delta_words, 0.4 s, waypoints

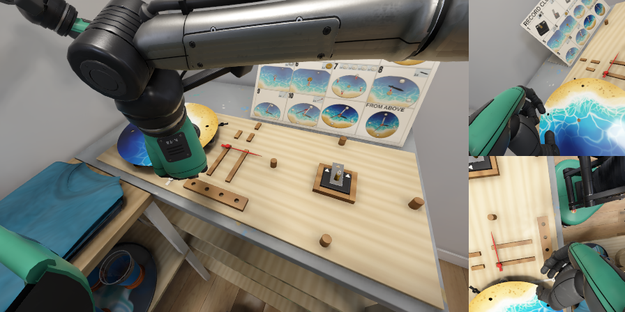R -103 238 266, -22 59 78, 17 81 -56, 20, tips 15 29 124, 21 64 125, 4 65 125, -12 65 122, -28 67 109. L -272 173 458, 0 100 1, -79 1 -62, 18, tips 17 -24 106, 17 -70 108, 6 -43 74, -10 -40 66, -21 -39 60. Base. Head 23 32. Camera 369, -7 71 70, 100 10 0

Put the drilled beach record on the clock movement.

R left 35 down 47 away 27 tipaway 3 ccw 11 tipleft 2 open 1t500500500i500500500m500500500l500501500 L left 51 up 12 away 23 cw 14 open 1t501501500i500500500m500500500r500500499l500500500 B500500500
